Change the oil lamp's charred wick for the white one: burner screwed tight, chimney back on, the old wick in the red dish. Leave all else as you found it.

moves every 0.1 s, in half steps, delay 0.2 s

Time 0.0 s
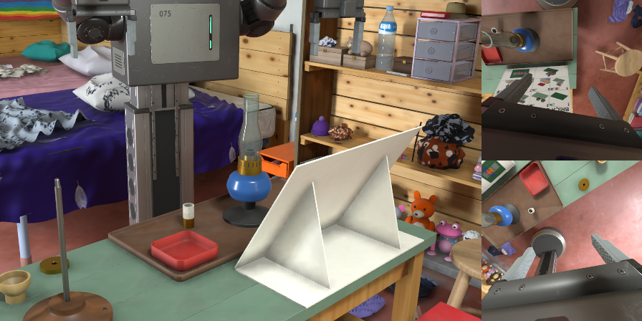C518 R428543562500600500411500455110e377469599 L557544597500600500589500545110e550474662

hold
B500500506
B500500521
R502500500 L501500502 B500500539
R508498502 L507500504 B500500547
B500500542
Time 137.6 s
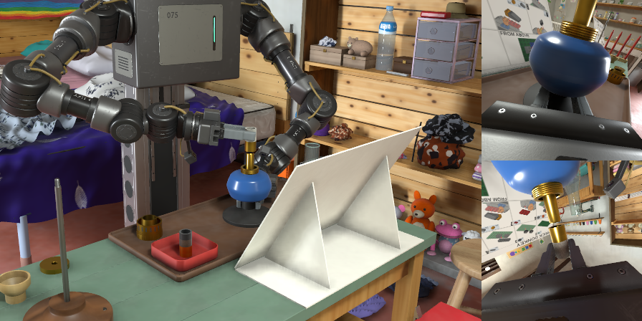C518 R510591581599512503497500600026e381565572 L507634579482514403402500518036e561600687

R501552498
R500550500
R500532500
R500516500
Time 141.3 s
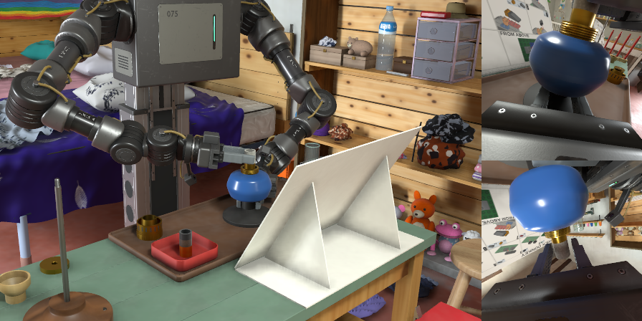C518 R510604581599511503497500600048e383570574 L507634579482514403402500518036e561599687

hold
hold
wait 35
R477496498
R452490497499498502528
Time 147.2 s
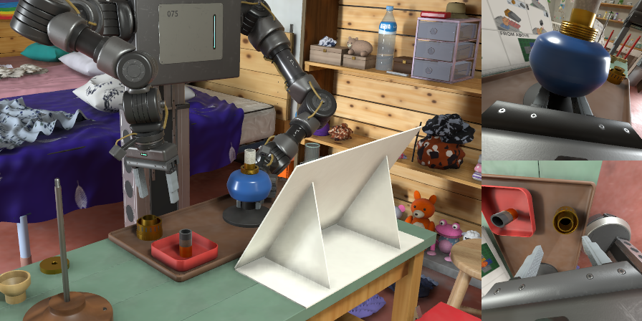C518 R454624555507600505412504547076e398524565 L507634579482514403402500518036e561599687

R490516492
hold
hold
hold
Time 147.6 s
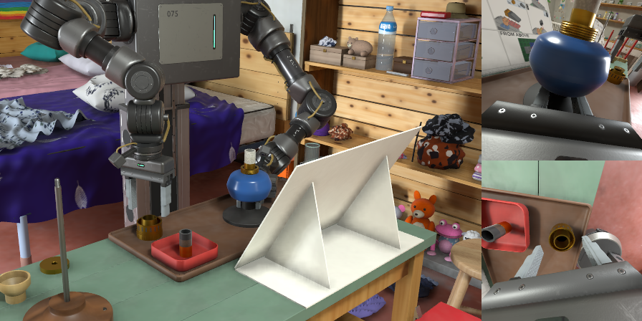C518 R451628553500600500410500543076e401525565 L507634579482514403402500518036e561599687

hold
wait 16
R500516500
R500534500
R498548499
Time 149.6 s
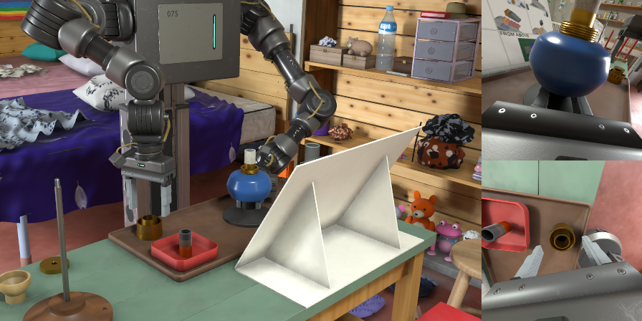C518 R451629553500600500410500543076e401526565 L507634579482514403402500518036e561599687

R498552499
R500546500
R501532498
R501516498
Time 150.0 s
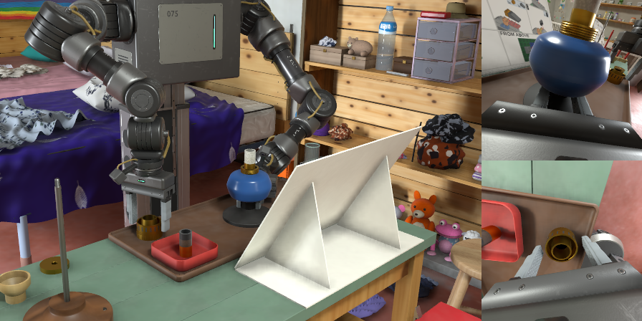C518 R451640553500600500410500543076e404533564 L507634579482514403402500518036e561599687

R500506500
hold
R500500500500498500460
R500500500500498500460
R501500498500500500460
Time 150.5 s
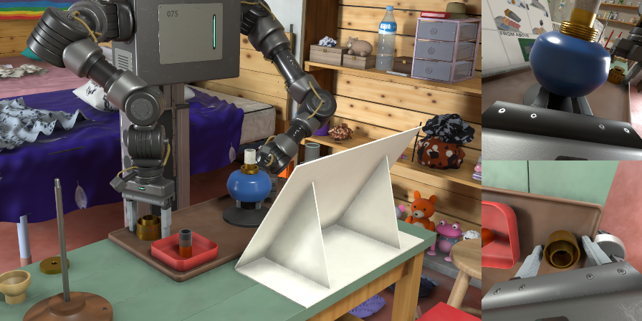C518 R451642553500600500410500543076e404534564 L507634579482514403402500518036e561599687

R501500498500502500460
R500500500500500500490
R500500500500500500490
R500500500500500500490
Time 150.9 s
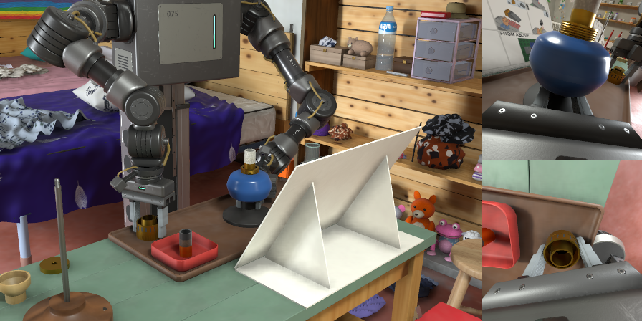C518 R451642553500600500410500543057e404534564 L507634579482514403402500518036e561599687

hold
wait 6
R501486498
R501472498
R502456501
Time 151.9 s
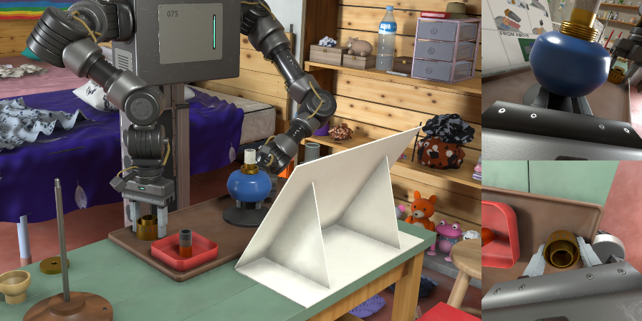C518 R451641553500600500410500543057e404533564 L507634579482514403402500518036e561599687

R502450501
R500456500
R501468498
R501484498
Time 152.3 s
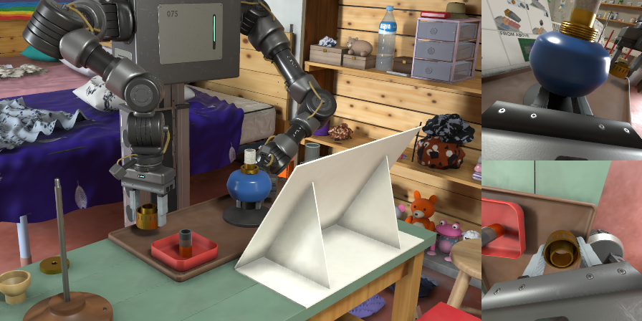C518 R451632553500600500410500543057e401527565 L507634579482514403402500518036e561599687

hold
R500500500
hold
hold
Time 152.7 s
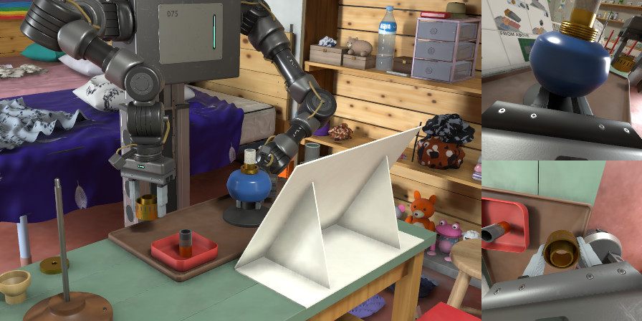C518 R451629553500600500410500543057e401526565 L507634579482514403402500518036e561599687

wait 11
R517484506
R535468515
R553448524
R565436531e547456507
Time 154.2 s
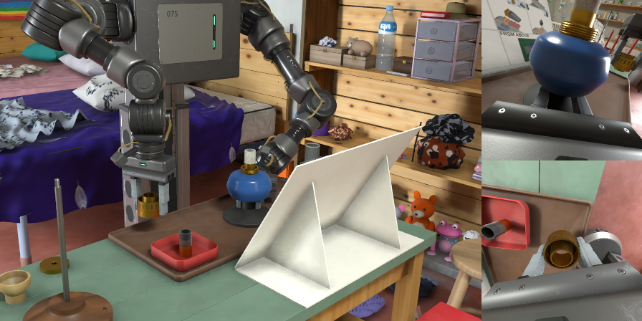C518 R454626555500600500410500543057e403524565 L507634579482514403402500518036e561599687

R570432535e556452511
R573430534
R569432533
R573430534
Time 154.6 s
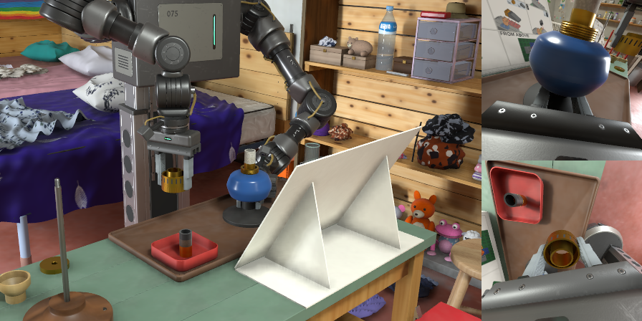C518 R468612562500600500410500543057e414515567 L507634579482514403402500518036e561599687

R574434537500498500500
R578440536500494500500
R584456538500486500500
R587474542500478500500
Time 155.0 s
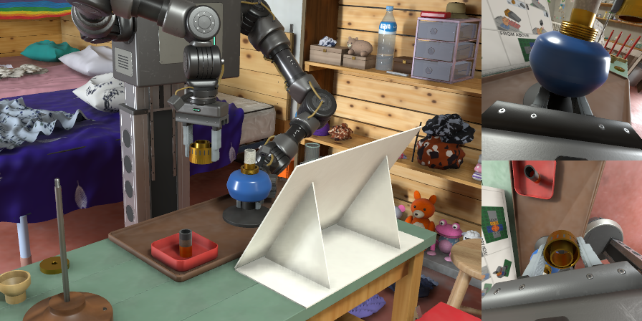C518 R484598570500600500409500541057e427507571 L507634579482514403402500518036e561599687

R585492541500472500500
R578502536500470500500
R558512526500474500500
R540518519500482500500
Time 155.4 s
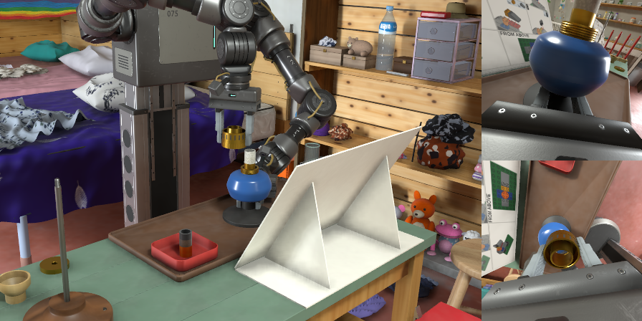C518 R504595579500600500402500520057e444505579 L507634579482514403402500518036e560599687

R522528510
R509532504501496498500
R501522498
hold
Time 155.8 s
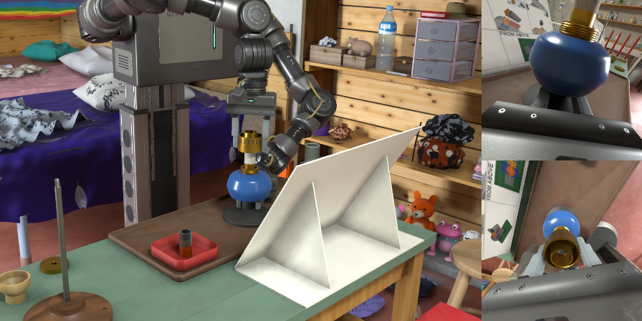C518 R508600581500600500401500514057e450508581 L507634579482514403402500518036e561599687

hold
hold
hold
hold
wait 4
